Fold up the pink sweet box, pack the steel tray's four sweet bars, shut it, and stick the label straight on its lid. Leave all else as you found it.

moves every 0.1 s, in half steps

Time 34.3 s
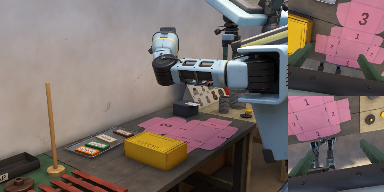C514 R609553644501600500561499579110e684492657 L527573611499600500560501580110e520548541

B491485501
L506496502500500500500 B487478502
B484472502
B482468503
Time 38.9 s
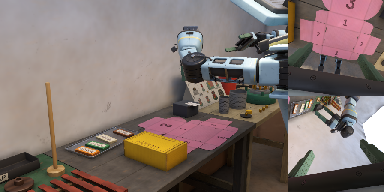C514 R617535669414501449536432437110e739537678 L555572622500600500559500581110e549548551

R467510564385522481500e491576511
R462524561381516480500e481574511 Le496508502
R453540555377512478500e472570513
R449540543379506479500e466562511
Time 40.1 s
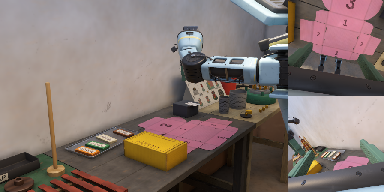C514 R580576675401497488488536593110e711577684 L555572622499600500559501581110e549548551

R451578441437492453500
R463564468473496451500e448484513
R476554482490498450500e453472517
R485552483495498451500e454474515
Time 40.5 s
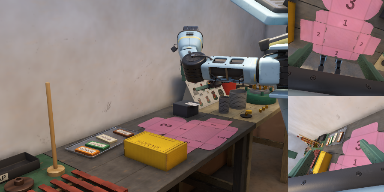C514 R571591666405527482504565576110e699576686 L555572622499600500559500581110e549548551

R493548481496498452500e453474512
R501540484498498453500e456472509
R510536485501498452500e458470508
R516534487502498453500e458468508
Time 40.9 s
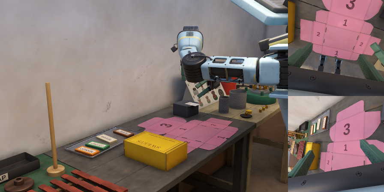C514 R571601662421558480526561575110e690570688 L555572622499600500559500581110e549548551

R521528490503498456500e462470506
R527520492506498458500e463468504
R531516494508498460500e466466504
R533512498508500460500e467466502
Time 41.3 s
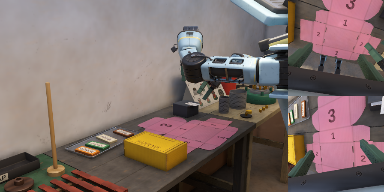C514 R576606660444581482542547577110e682564689 L555572622500600500559500581110e549548551

R535504502508500462500e470466502
R537500503509500465500e473468501
R535498505508500467500e476470501
R534494506508500470500e477470499
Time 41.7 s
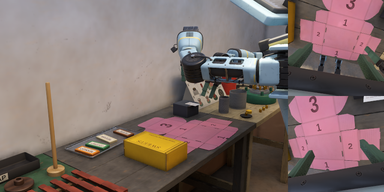C514 R584606660467594487553530580110e676557689 L554572622500600500559500581110e549548551

R533490508509500472500e482472498
R530488508509500475500e482474498
R528488509508502477500e482474498
R526490508509502479500e487478498
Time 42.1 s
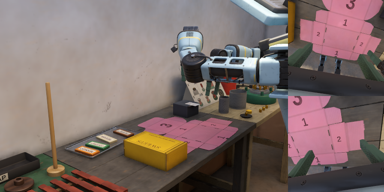C514 R591604662486599494558514581110e672551688 L555573622500600500559500581110e549548551

R523486508507500483500e489480498
R520488506506500484500
R517492504505502489500
R512492503506500492500
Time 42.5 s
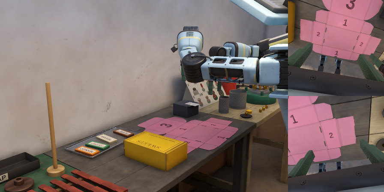C514 R595601663497600498559503581110e670547688 L555572622500600500559500581110e549548551

R509494504503500492500
R505496503
hold
hold
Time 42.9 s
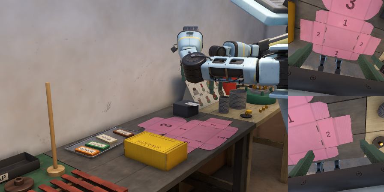C514 R597600664500600500559500581110e670547688 L555572622500600500559500581110e549548551

hold
R486514500500500500490 L503534495500528500490e489500483
R469532503 L507572490500560500500e480496465
R452550507499500502500 L507600483500582500500e476506460
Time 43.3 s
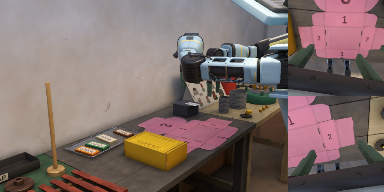C514 R592605665500600500559500581100e667548687 L555582621499600500580501560100e547548548

R443558510498500503500 L509610479501594498500e483530464
R440564510496502502500 L512620479499598497500e490552472
R436562510498502503500 L512616482500600500500e494554477
R440570508498500503500 L512620482500602500500e497556479
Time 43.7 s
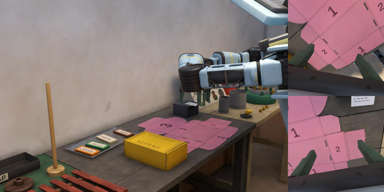C514 R579619667498600497560503580100e657555682 L558608616500600500600500490100e544556541

R445572507498500503500 L511616483501598498500e503562481
R458572505498500503500 L509614487503578499500
R474578502 L510616492500556500500
R486572500 L507602500500530500500
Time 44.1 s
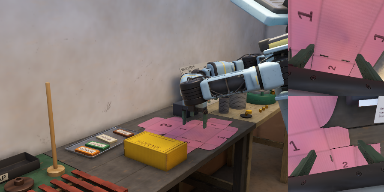C514 R571635668497600496560505580100e649563676 L560633614501600500581499441100e546569538

R494562498e488524485 L507584504502510501500
R498548499 L503560502
R500536500 L502538501500500500500
R498520499 L502518501
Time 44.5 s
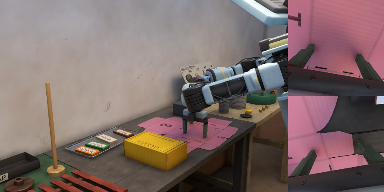C514 R571644667497600496560505580100e647568673 L560644615500600500580500440100e549576539

hold
hold
hold
R492504490 L500520500
R486506481 L500526500
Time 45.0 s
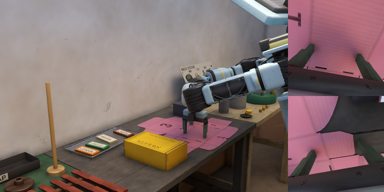C514 R571645667497600497560504580100e646569672 L560644615500600500580500440100e549576539

R486506481 L500528500
R489502491
R491490492
R489472491496500502500
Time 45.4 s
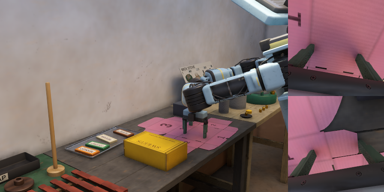C514 R570644665498600498560503580101e645569671 L560644615500600500580500440100e549576539

R485454483495500504500
R479444474492500504500
R468444462487500508500
R463454454481498514477e498486503
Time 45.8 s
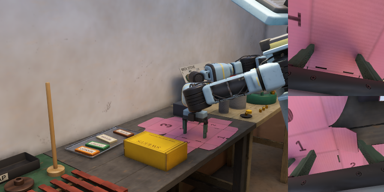C514 R567633662495600495560507579102e644564672 L560644615500600500580500440100e549576539

R463468451471498522500e512500508
R465488455463498526460
R471516461464498524460
R475546466469498520460
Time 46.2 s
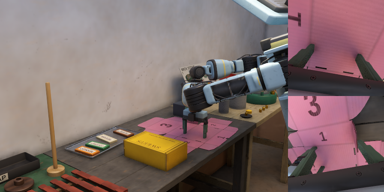C514 R561625654481595476557530576099e647564674 L560644615500600500580500440100e549576540

R482576476479500513460
R491598492489500505460
R490552501497500505460
R498534503502500501469
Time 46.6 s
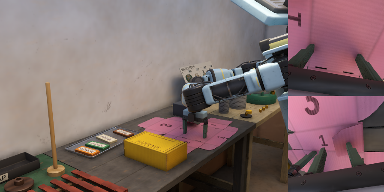C514 R559639651477592470556538574041e647573671 L560644615500600500580500440100e549576539

R501522503 L500528500
R499504502501500498500
R510460507502500497500
R528420509505500496540e527450539
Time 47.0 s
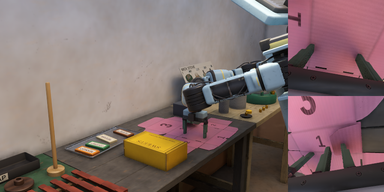C514 R560638651478593471556536575024e647573671 L560644615500600500580500440100e549576539

R558416503509500494540
R592442489512500489540
R613478479517500485540
R622508473518500483540
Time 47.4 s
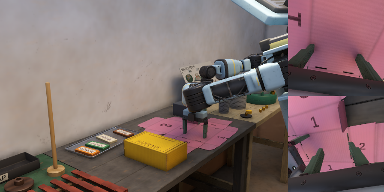C514 R578624648484597480558525577067e660563682 L560644615500600500580500440100e549576539

R627524469518500483533e559490527
R624528470517500485500e552492520
R608550471516500487500
R585574473512500489500
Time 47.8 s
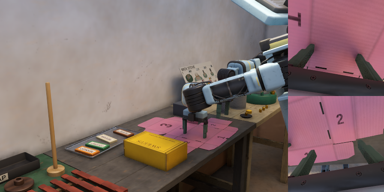C514 R604631642494600494560509580100e671563686 L560644615500600500580500440100e549576540

R551584478
R521574487
R503546495
hold
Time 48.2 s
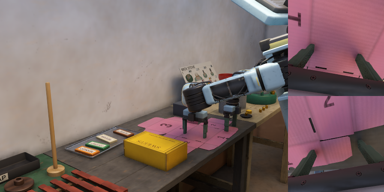C514 R612645638497600497560505580100e673571685 L560644615500600500580500440100e549576540

hold
R484506487
R476508474
R476506474e475504491
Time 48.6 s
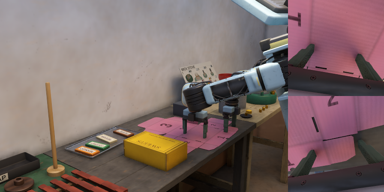C514 R610645636498600498560503580101e669571683 L560644615500600500580500440100e549576540

R483502486
R490490493
R488474492
R484456484495498504500
